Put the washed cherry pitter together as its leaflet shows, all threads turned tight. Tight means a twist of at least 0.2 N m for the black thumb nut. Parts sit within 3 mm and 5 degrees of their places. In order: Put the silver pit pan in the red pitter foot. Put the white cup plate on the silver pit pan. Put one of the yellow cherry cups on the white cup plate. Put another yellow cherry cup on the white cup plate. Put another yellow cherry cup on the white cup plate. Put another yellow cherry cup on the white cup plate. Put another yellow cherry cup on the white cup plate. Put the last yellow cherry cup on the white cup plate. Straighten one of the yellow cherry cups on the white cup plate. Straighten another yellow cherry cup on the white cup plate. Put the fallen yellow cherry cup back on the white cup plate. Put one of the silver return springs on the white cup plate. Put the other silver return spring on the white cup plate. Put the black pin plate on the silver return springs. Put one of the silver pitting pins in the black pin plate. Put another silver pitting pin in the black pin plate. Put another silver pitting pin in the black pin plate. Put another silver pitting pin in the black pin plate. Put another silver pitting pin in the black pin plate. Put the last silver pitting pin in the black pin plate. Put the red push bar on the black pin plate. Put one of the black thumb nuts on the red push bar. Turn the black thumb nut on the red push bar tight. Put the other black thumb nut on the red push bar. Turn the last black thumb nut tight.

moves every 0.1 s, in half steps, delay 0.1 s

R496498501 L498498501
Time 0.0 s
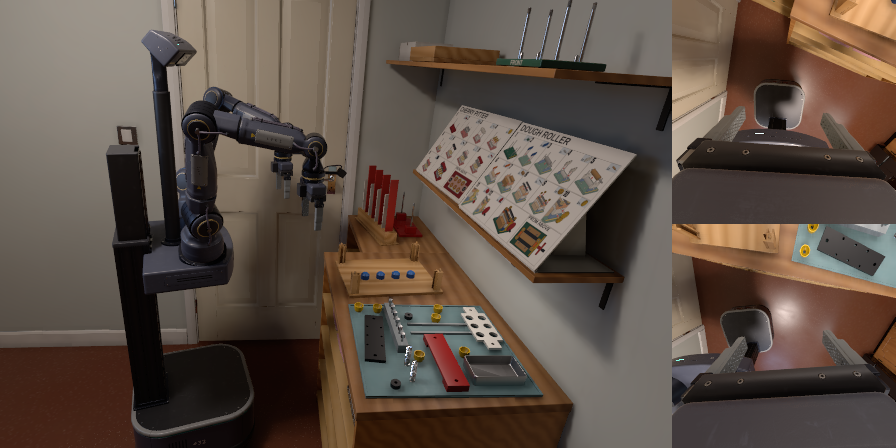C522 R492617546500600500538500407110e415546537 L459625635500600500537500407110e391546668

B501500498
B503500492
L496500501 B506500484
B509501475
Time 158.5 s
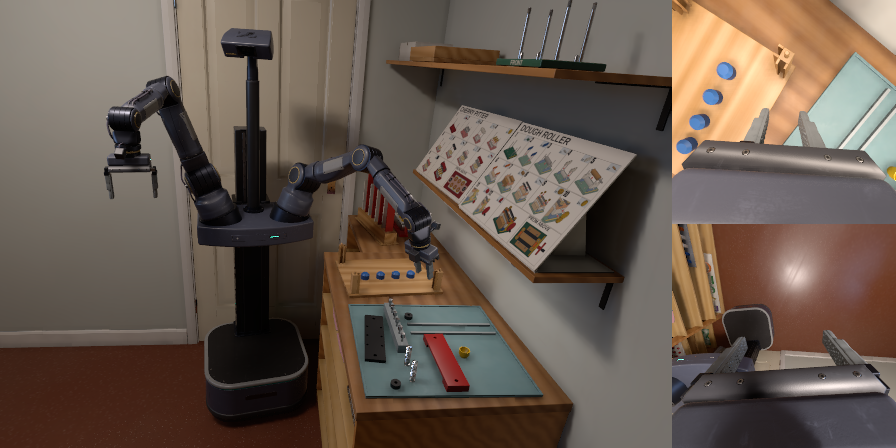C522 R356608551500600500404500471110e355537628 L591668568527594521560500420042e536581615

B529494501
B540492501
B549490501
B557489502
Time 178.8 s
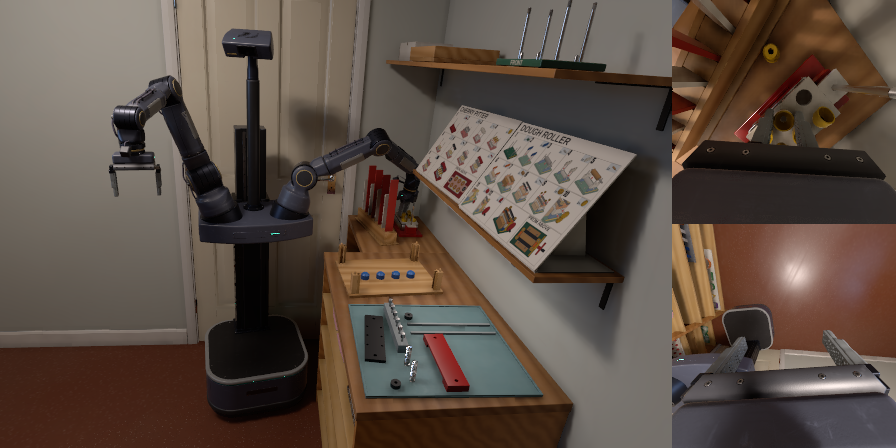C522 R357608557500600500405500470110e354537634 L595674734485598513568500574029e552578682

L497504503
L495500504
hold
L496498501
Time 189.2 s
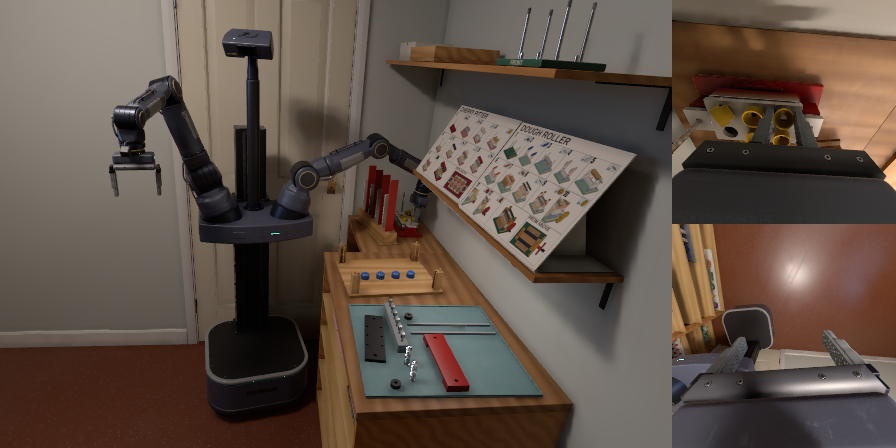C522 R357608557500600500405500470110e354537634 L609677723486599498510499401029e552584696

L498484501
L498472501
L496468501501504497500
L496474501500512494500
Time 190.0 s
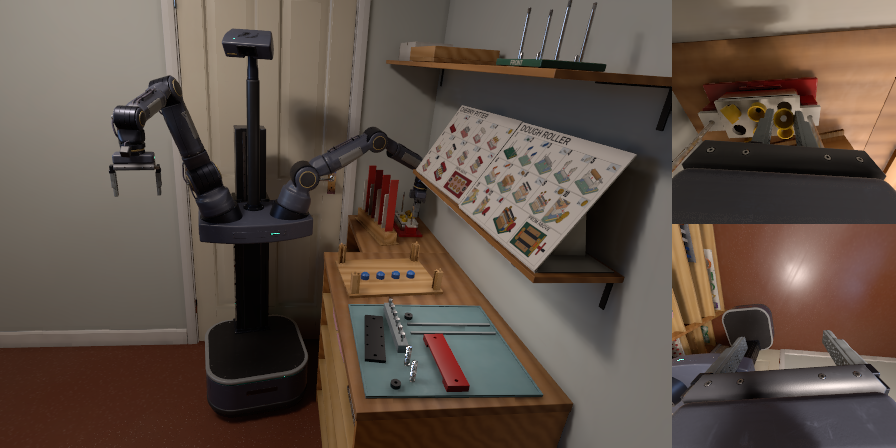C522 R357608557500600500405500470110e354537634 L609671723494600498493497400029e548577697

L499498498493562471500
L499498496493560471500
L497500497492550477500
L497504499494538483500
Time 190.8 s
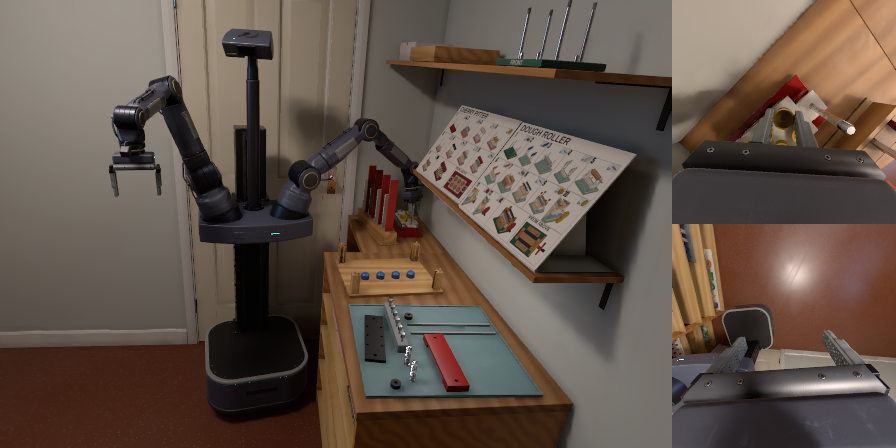C522 R357608557500600500405500470110e354537634 L609672722519597483433500425029e539569707

hold
hold
L498500501500500500496
L500502500499500498509
L499504498
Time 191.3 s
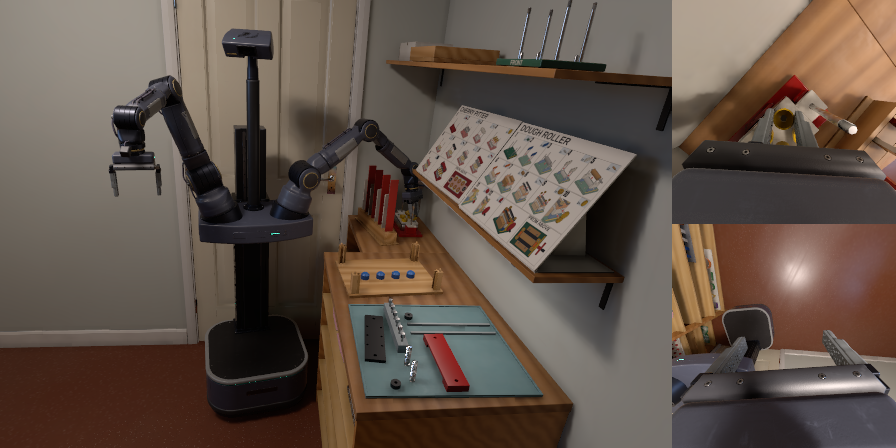C522 R357608557500600500405500470110e354537634 L609673722519597483432500427029e540570707

L497504499500500500500
L498504501
L498504501
L498504501
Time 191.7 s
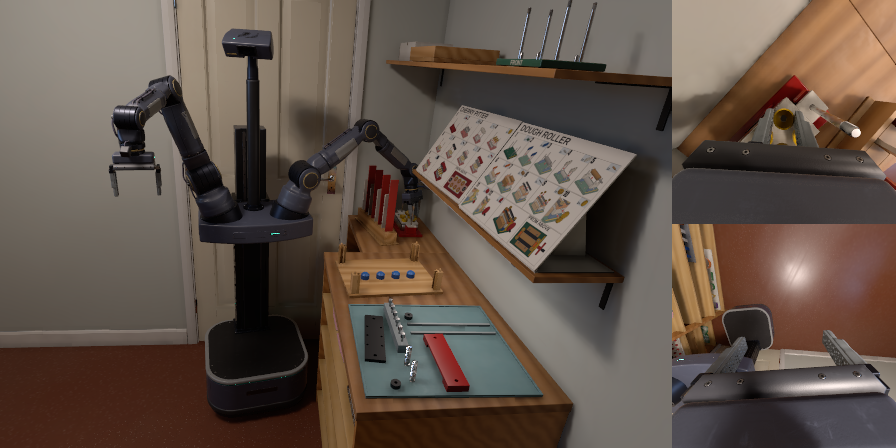C522 R357608557500600500405500470110e354537634 L609674722519597483432500427029e540571708

L498504501
hold
hold
hold
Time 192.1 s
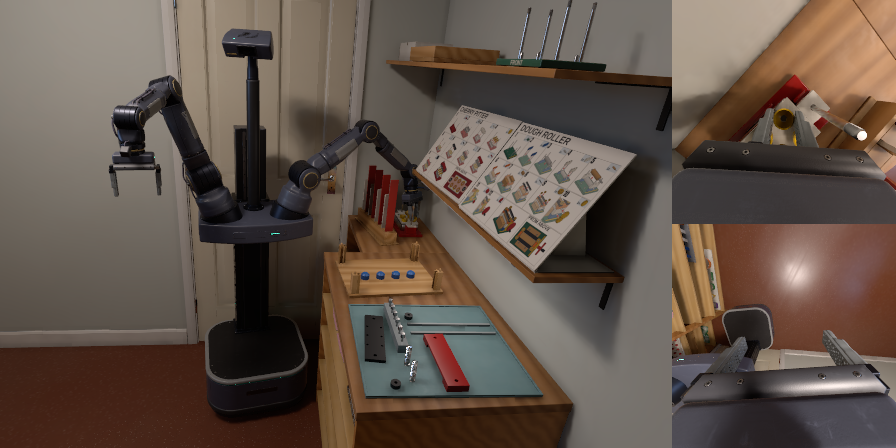C522 R357608557500600500405500470110e354537634 L609675722519597483432500427029e540571708

L499498498
L501498497
hold
hold
L498502501
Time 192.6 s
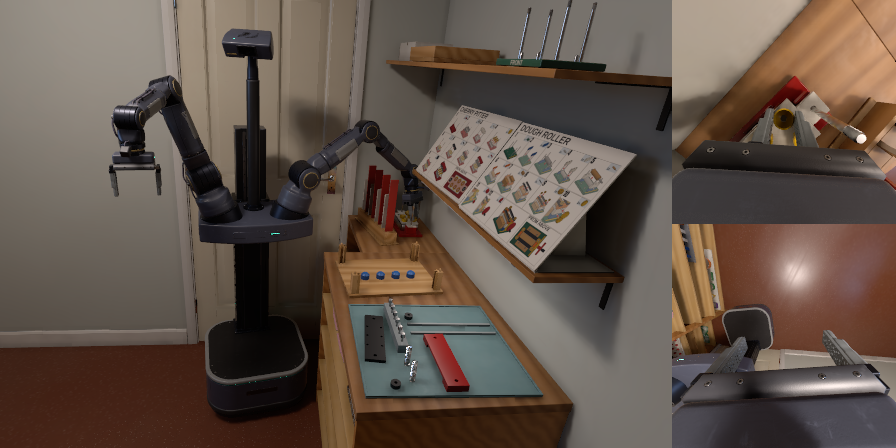C522 R357608557500600500405500470110e354537634 L609675721519597483432500427029e540571708

hold
L498504501
L498504501
hold
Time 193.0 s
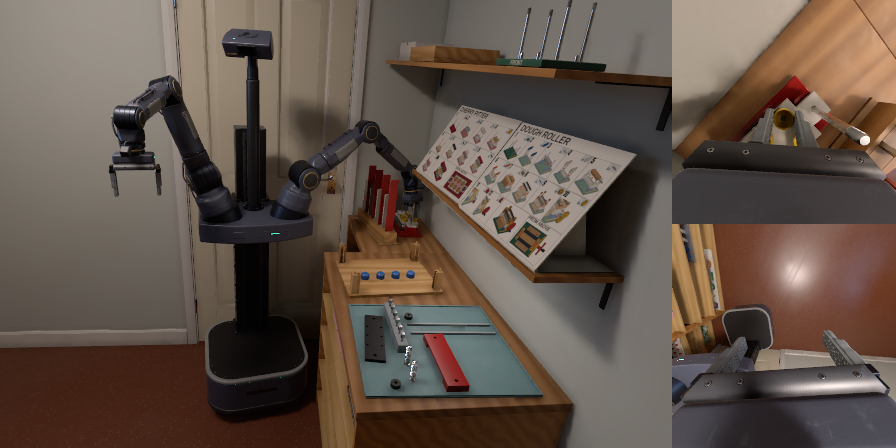C522 R357608557500600500405500470110e354537634 L609676721519597483432500427029e540572708

hold
hold
L498498501500500500510
L498498501500500500508
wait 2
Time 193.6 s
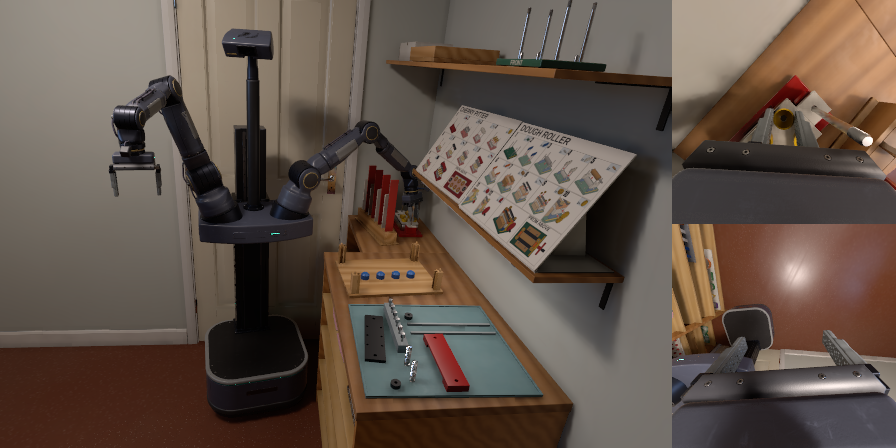C522 R357608557500600500405500470110e354537634 L609676721519597483432500427037e541572708

hold
hold
L498490501
L498476501
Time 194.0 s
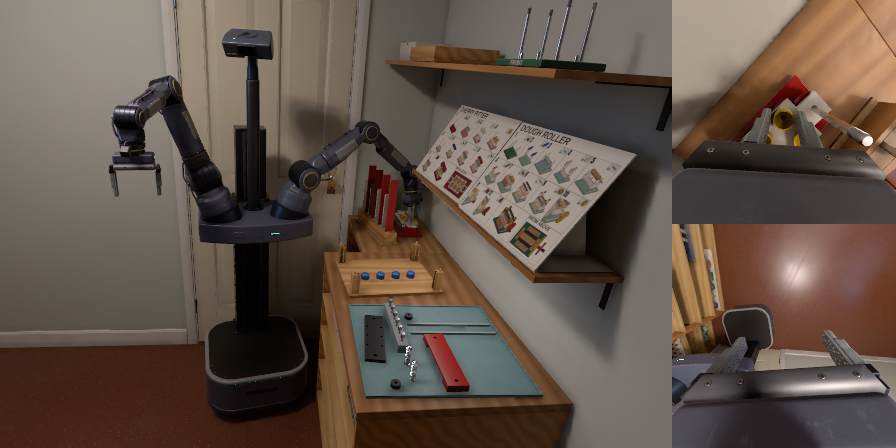C522 R357608557500600500405500470110e354537634 L609676721519597483432500427037e540572708

L497462503500502500500
L496454506503506501500
L495458516504510505500
L492476532506514506500
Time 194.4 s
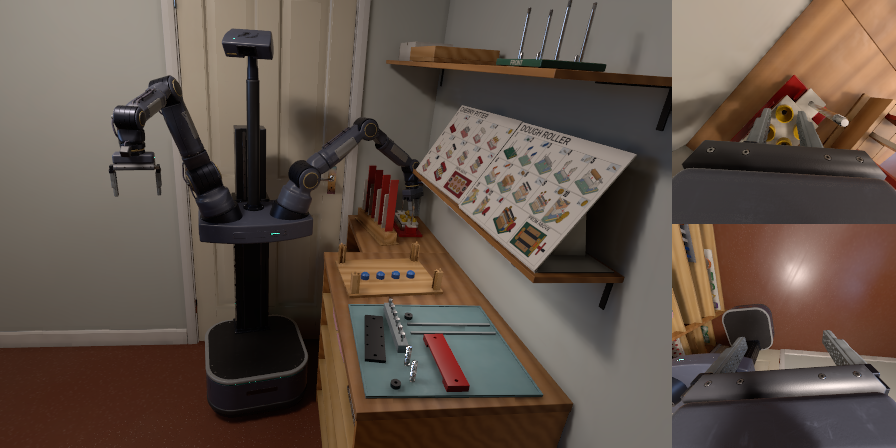C522 R357608557500600500405500470110e354537634 L609668723517597483429500429037e539568707

L488492559509520508500
L483498588511528509500
L482500592511528509500
L486500572509522508500
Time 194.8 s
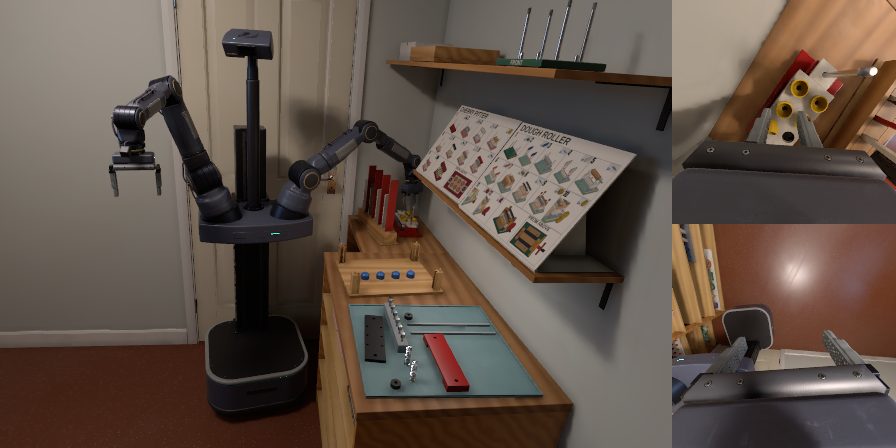C522 R357608557500600500405500470110e354537634 L606667739508599488418500443037e540574712

L492504539508514506500
L494510521508512504500
L497510509
L497506505502504499500
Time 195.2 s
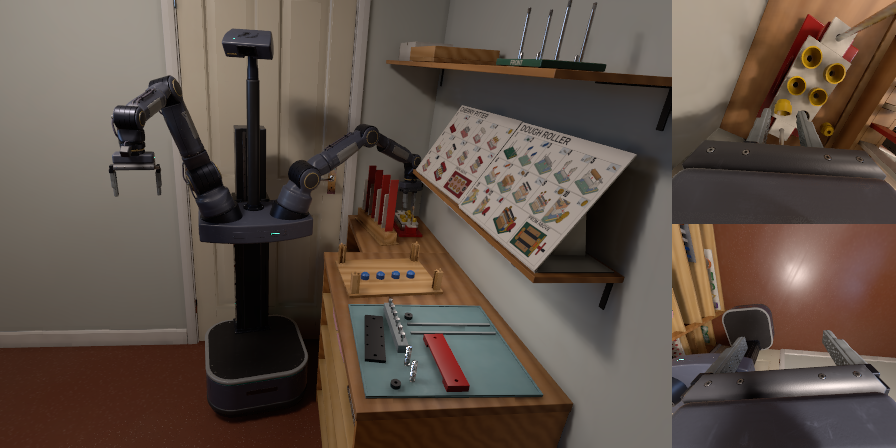C522 R357608557500600500405500470110e354537634 L605669745504600492413500450037e541577713

hold
L497498499500500500500
hold
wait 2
L500504500
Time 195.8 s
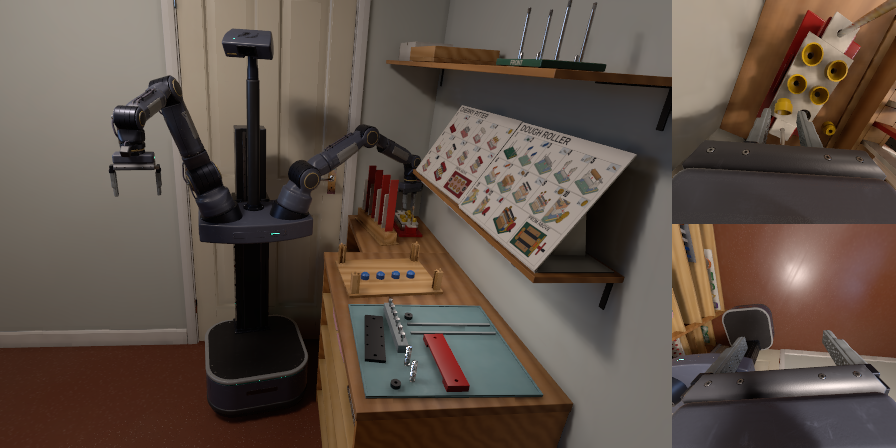C522 R357608557500600500405500470110e354537634 L605669745504600492413500451037e541577713

L500512500
L500522500
L497526499
L497524499
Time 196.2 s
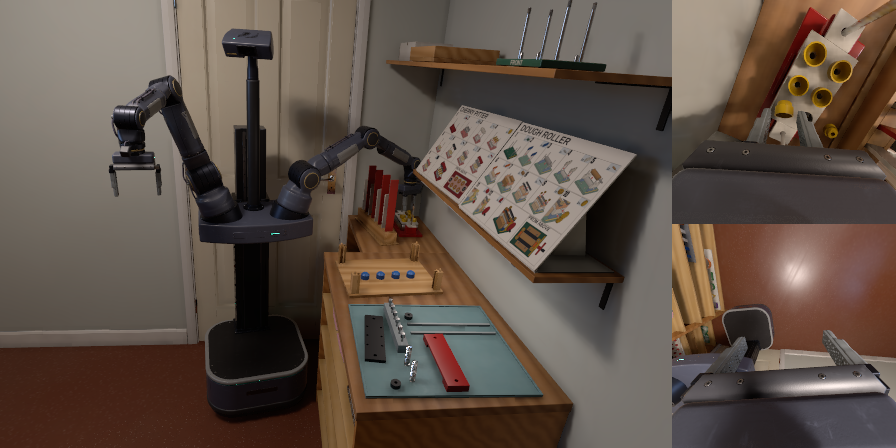C522 R357608557500600500405500470110e354537634 L605673745504600492413500451037e542580714

L498516501
L498510501
L498506501
hold
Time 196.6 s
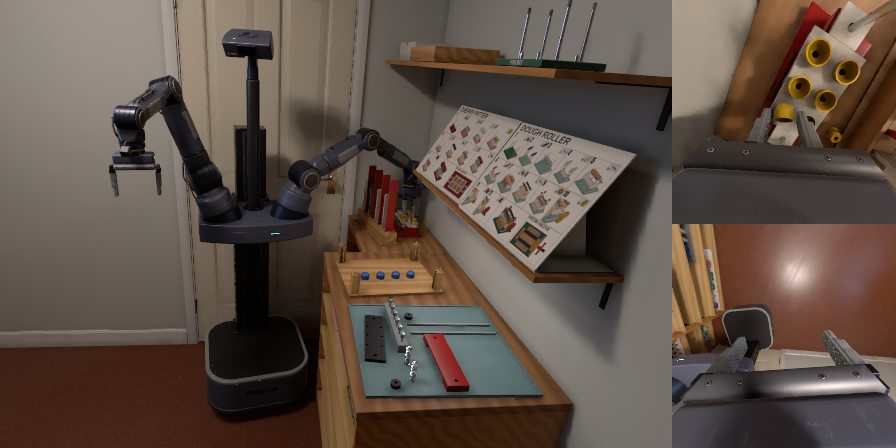C522 R357608557500600500405500470110e354537634 L605676745504600492413500451037e543581714

L498500501
L498498501500500500497
hold
hold
L497500499500500500497
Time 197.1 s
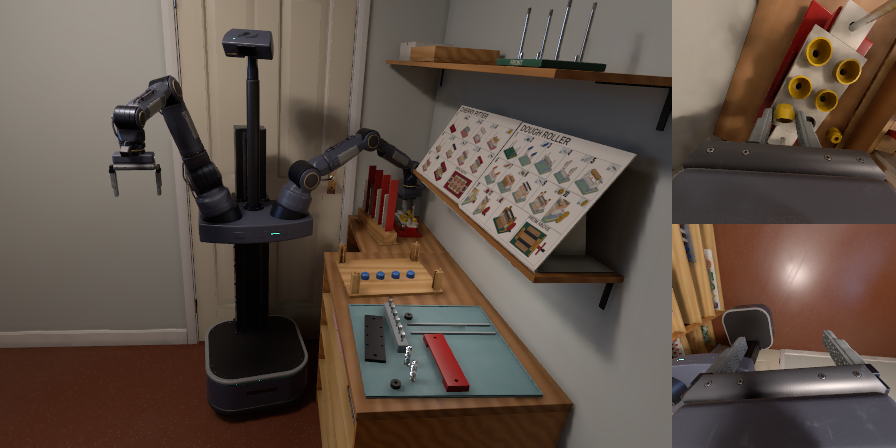C522 R357608557500600500405500470110e354537634 L605676745504600492413500451034e543581714

hold
L500498500500500500497
L500498500
L498498501500500500497
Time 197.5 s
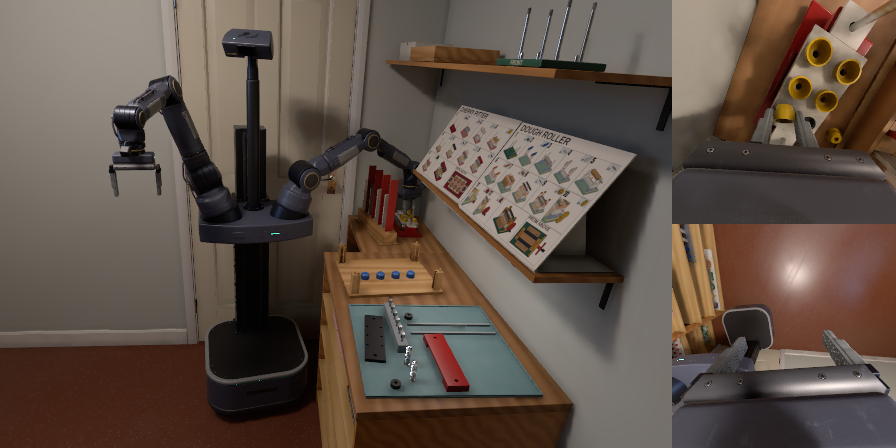C522 R357608557500600500405500470110e354537634 L605677745504600492413500451029e543581714

hold
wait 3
L497486499
L497474499
L498472501505502503500
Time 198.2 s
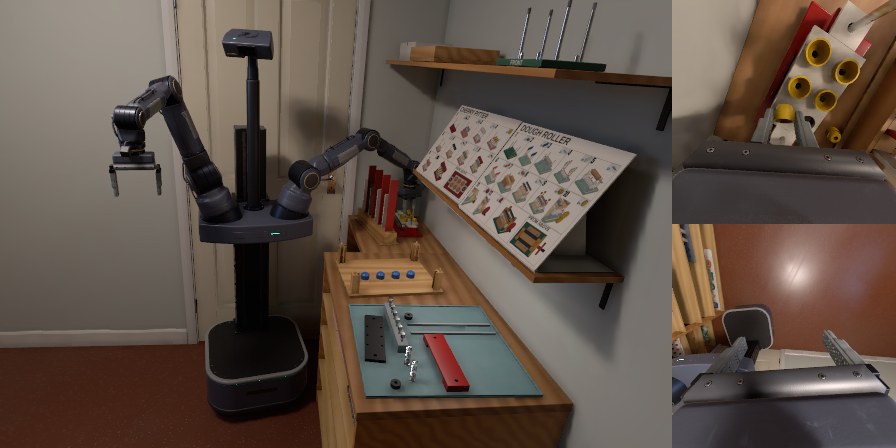C522 R357608557500600500405500470110e354537634 L605674745504600492413500451029e542580714

L497476503513506506500
L499482503518508509500
L498490501522508510500
L498494501534512514500e516492459
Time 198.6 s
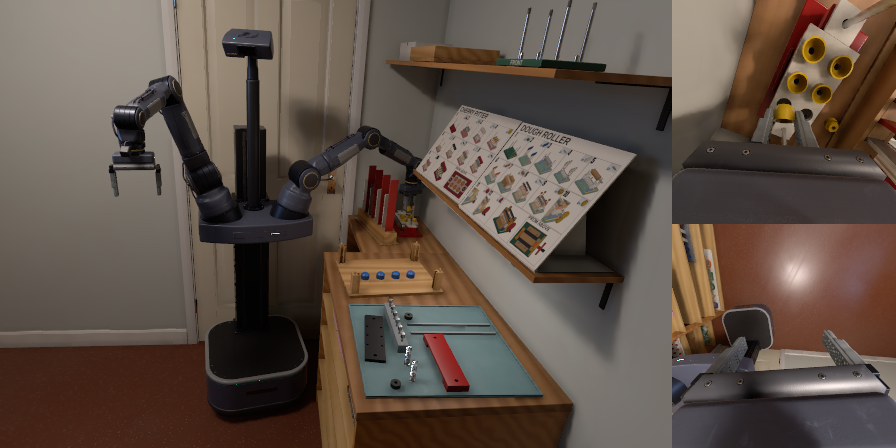C522 R357608557500600500405500470110e354537634 L605671745498600504411500455029e544578709

L497496499546516519500
L499496498551520521500
L500496500551518521500
L501498502541514516500
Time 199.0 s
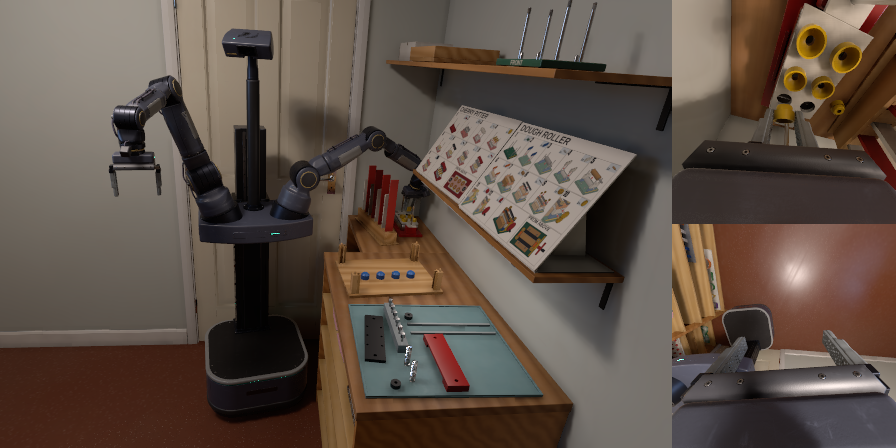C522 R357608557500600500405500470110e354537634 L605670745488591539406501467029e549578696

L500502500529510511500
L498508501521508508500
L498514501516506505500
L499512503509504503500
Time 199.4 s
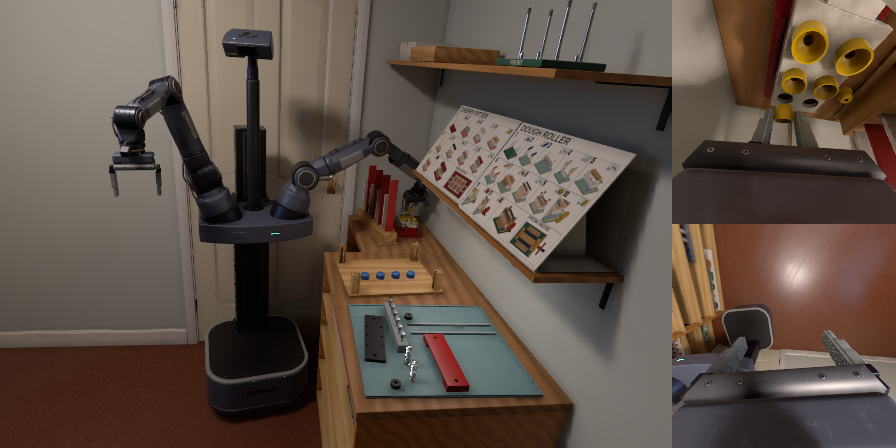C522 R357608557500600500405500470110e354537634 L605672745485582555404500473029e552581690

hold
L498500501
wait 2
L496500501500500500496
L495502504500500500509
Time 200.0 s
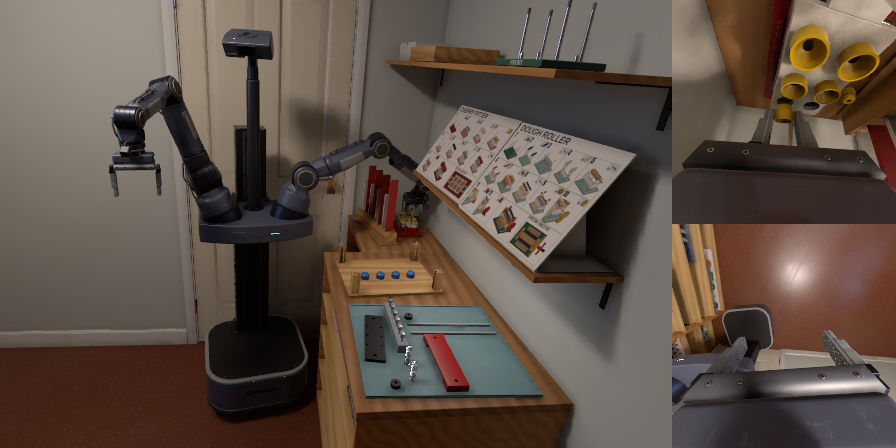C522 R357608557500600500405500470110e354537634 L605673746485581556403500474029e553582689

L497502503
L498504501
L498504501
L498506501
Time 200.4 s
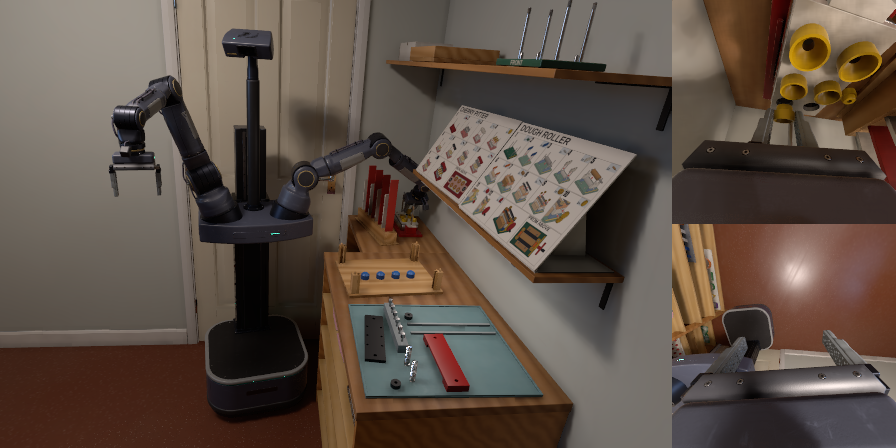C522 R357608557500600500405500470110e354537634 L605674746485581556403500474029e553583689

L498504501
L498504501
hold
hold
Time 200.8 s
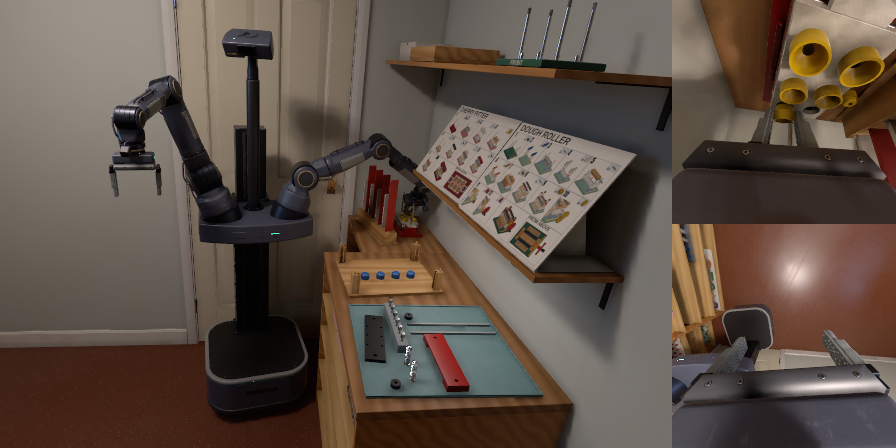C522 R357608557500600500405500470110e354537634 L605675746485581556403500474029e553583689

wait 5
L499500503
L499502503
L498504501
L497504499499500498500
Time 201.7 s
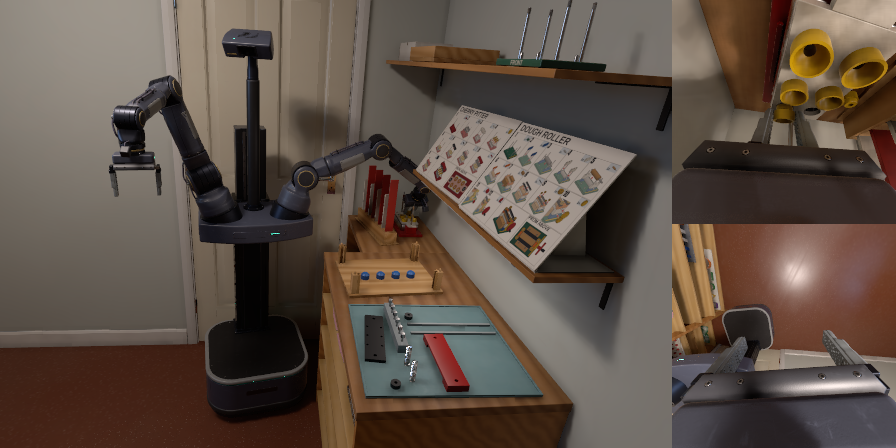C522 R357608557500600500405500470110e354537634 L605676746485581556403500474029e554584689

hold
L498498501
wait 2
L498498501500500500510
L498498501500500500507
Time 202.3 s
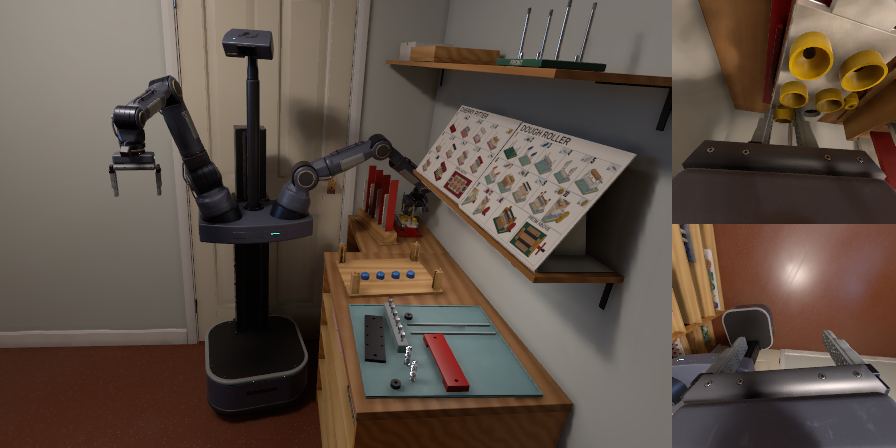C522 R357608557500600500405500470110e354537634 L605676746485582556403500474029e554584689

hold
hold
L498496501
L498486501
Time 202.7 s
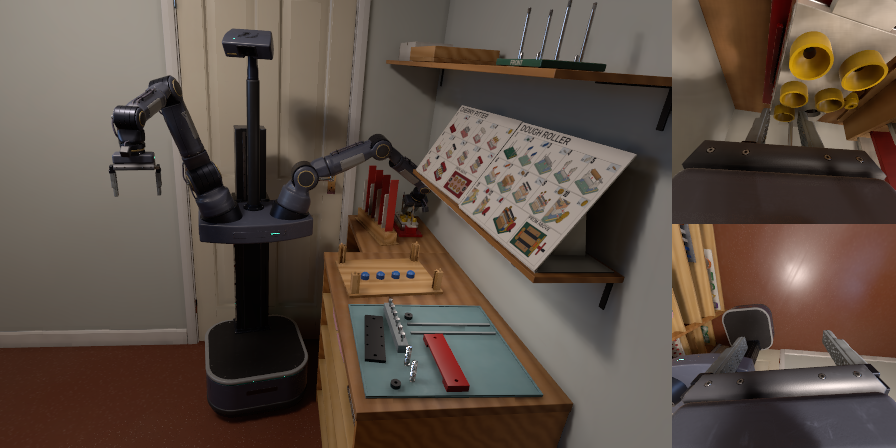C522 R357608557500600500405500470110e354537634 L605676746485581556403500474036e554584689

L494472502500498500497
L483466499500496500500
L470468499498492501500
L466480499497486499500
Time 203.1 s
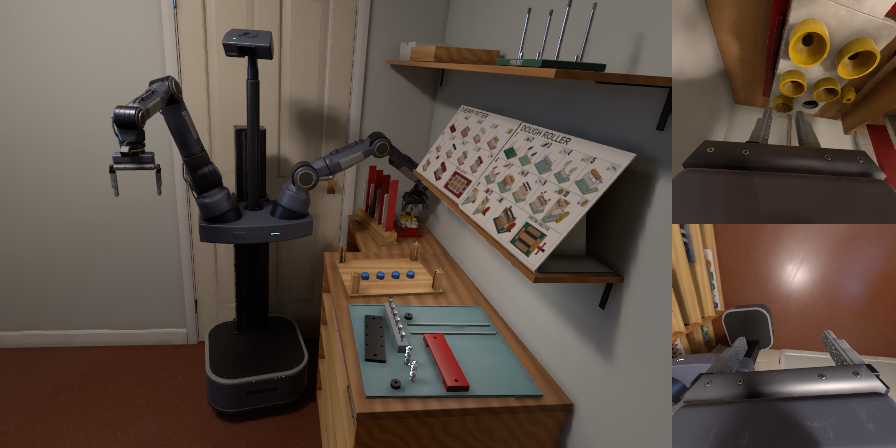C522 R357608557500600500405500470110e354537634 L603671746484582556404500472033e551579689

L463492497497476499500
L446500495497460497500
L427502490494446496500
L413502486492438496500
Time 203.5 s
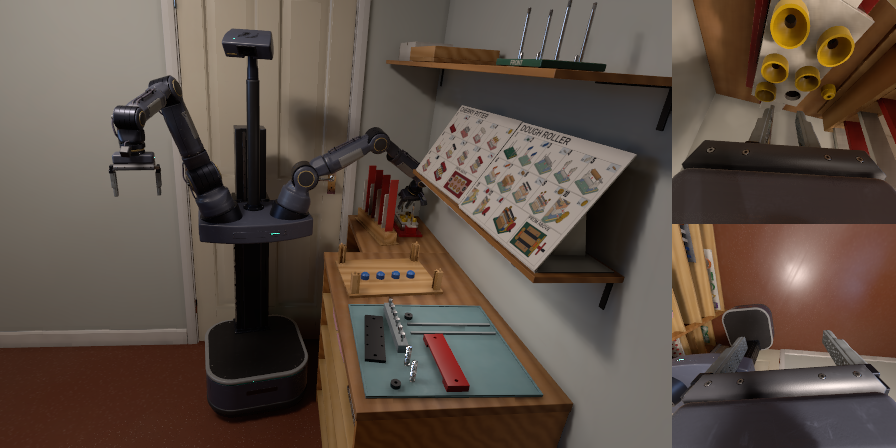C522 R357608557500600500405500470110e354537634 L593670745474583549413501451033e550576690

L413502486492438496500
L429504490494446496500
L454506494496456495500
L468512498497464497500
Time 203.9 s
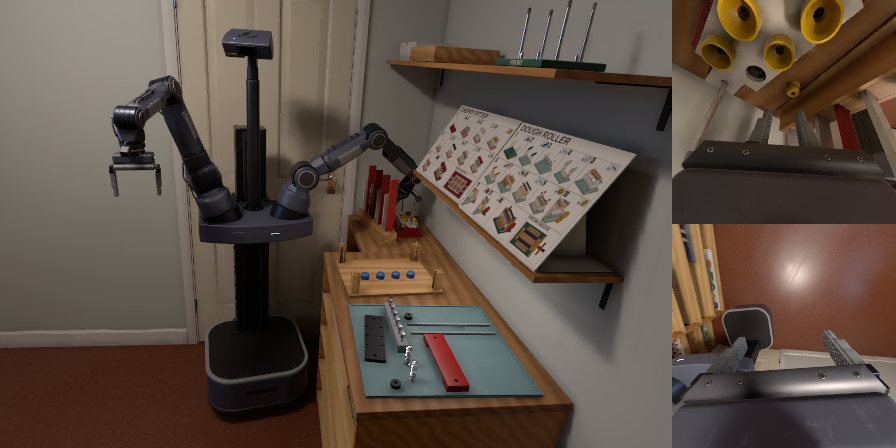C522 R357608557500600500405500470110e354537634 L579671743461586533437501423033e547573692

L474518504497468499500
L481522506497470497500
L486522509497470497500
L490518508499474496500
